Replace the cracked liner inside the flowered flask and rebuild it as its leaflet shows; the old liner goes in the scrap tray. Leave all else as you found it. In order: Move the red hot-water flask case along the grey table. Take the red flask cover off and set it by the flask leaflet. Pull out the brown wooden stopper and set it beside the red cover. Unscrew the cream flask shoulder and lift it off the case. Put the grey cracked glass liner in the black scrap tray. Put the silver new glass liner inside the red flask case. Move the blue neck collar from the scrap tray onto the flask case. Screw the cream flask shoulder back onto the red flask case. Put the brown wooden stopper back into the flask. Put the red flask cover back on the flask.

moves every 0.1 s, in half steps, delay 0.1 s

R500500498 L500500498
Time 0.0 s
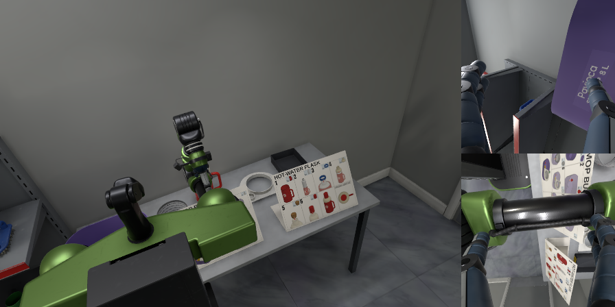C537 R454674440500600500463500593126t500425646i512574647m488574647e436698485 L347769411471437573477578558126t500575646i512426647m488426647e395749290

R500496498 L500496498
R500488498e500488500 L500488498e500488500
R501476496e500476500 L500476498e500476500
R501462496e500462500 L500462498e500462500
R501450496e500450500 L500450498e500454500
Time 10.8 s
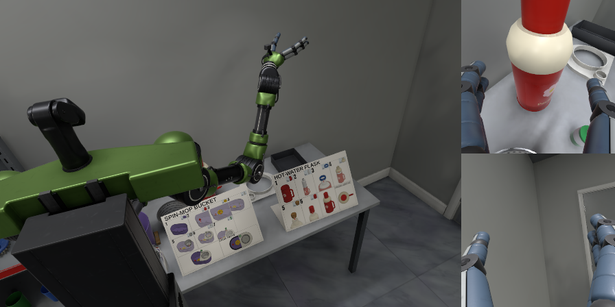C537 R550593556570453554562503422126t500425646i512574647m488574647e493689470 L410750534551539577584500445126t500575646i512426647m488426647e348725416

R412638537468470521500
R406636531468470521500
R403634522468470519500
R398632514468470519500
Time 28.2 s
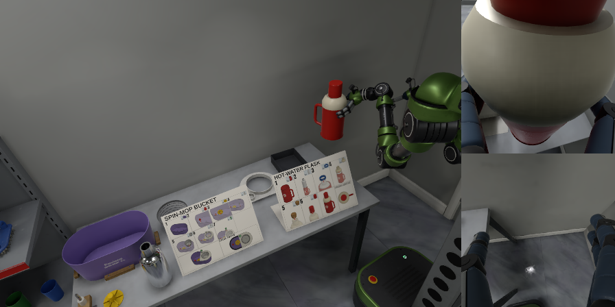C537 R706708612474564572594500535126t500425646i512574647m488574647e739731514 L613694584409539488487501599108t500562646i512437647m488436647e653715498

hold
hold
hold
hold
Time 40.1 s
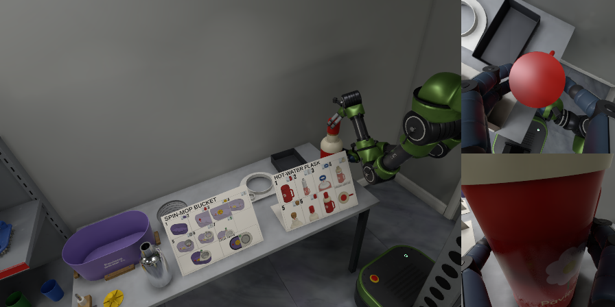C537 R614773581404509525526500597108t500437646i512562647m488562647e719726525 L614710580467587535573500568056t500536645i512463646m488463646e634721487

L560456418
L572482399498500499500
L578508389
L577532391
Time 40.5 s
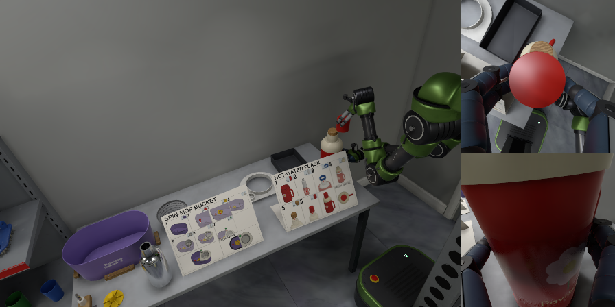C537 R614773581404509525526500597108t500437646i512563647m488562647e719726525 L623705567467587536573500568056t500536645i512463646m488463646e637723484

L566564403498498499500
L552594422
L535618443
L522630461498500499500
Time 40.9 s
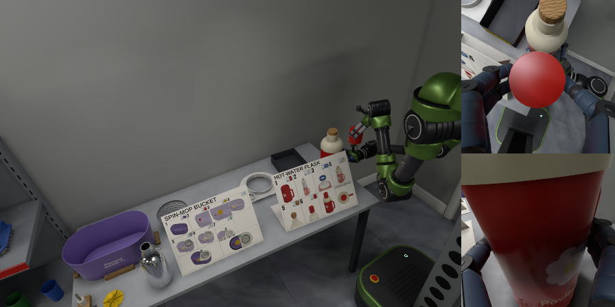C537 R614773581404509525526500597108t500437646i512563647m488562647e719725525 L634716552467588535573500569056t500536645i512463646m488463646e643730465

L513636473498500499500
L511640478498500499500
L510640480
L511640478
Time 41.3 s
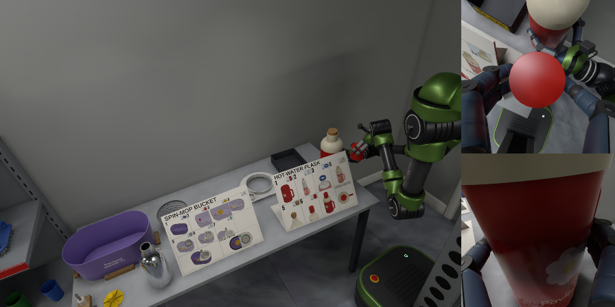C537 R614773581404509525526500597108t500437646i512563647m488562647e719725525 L637742547467588533572501569056t500536645i512463646m488463646e644732439

L509640478500500500500
L509640478
L507638481
L508634484
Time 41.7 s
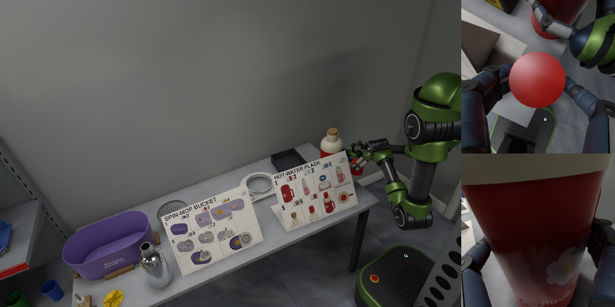C537 R614773581404509525526500597108t500437646i512563647m488562647e719725525 L638763544467588533572501569056t500536645i512463646m488463646e644731430

L506620490
L503600493
L501570496
L501546498
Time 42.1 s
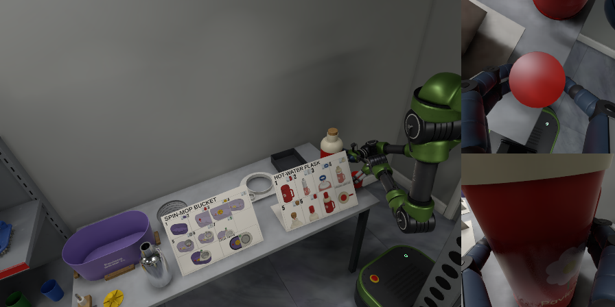C537 R614773581404509525526500597108t500437646i512563647m488562647e719725525 L639783542467588533572501569056t500536645i512463646m488463646e644730426

hold
L500510500
L500502500
hold
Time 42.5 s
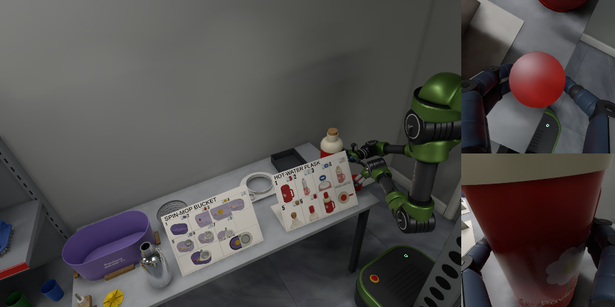C537 R614773581404509525526500597108t500437646i512563647m488562647e719725525 L639787542467588533572501569056t500536645i512463646m488463646e644730426

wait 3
L502500501
hold
hold
L500500500
hold
hold
L500500500500498500500t500483496i500516497m500515497
Lt500501500i500501500m500501500
Lt500501500i500499500m500499500
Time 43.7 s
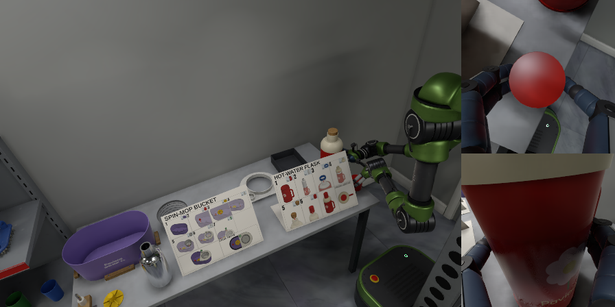C537 R614773581404509525526500597108t500437646i512563647m488562647e719725525 L639788542467588533572501569057t500537645i512463646m488463646e644730426

Lt500502500i500497500m500497500
Lt500502500i500496500m500496500
L503498499t500508500i500492500m500492500
L503490497t500514501i500487500m500487500
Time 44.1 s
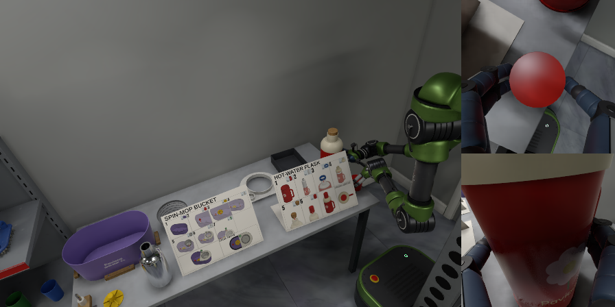C537 R614773581404509525526500597108t500437646i512563647m488562647e719725525 L639788542467588533572501570062t500540645i512460647m488460646e644730426

L507480492500502500500t500512501i500490500m500490500
L515460484
L523438479t500502500
L528410488498498499500
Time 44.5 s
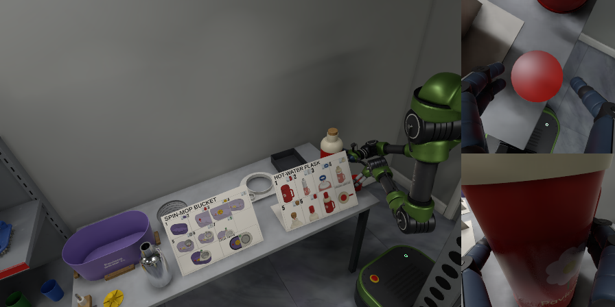C537 R614773581404509525526500597108t500437646i512563647m488562647e719725525 L640783541467588533572501569087t500553646i512449647m488449647e643730423

L529390503497496497500
L523378528497494497500
L515376549495494496500
L506378560495492496500
